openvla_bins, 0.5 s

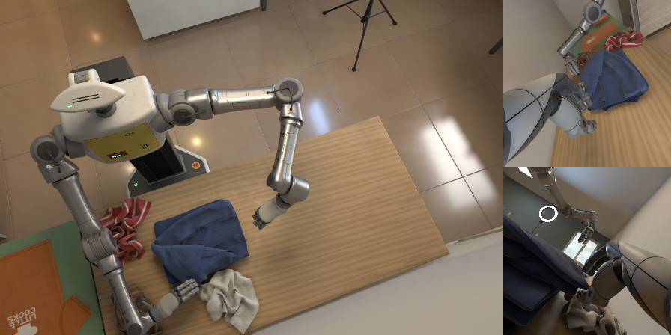R -246 479 1488, 64 -22 73, 52 -58 -63, 39, tips 14 23 134, 25 78 135, 6 79 135, -11 79 131. L 52 185 1426, -1 33 94, 82 -54 19, 30, tips 15 -28 134, 25 -74 135, 6 -74 135, -11 -75 132. Base. Camera 2459, 0 -33 -94

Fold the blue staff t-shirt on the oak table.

133 125 130 128 128 128 96 128 128 128 128 128 128 128 128 128 128 128 128 128 128 128 128 128 128 73 128 128 128 128 128 128 128 128 128 128 128 128 128 128 128
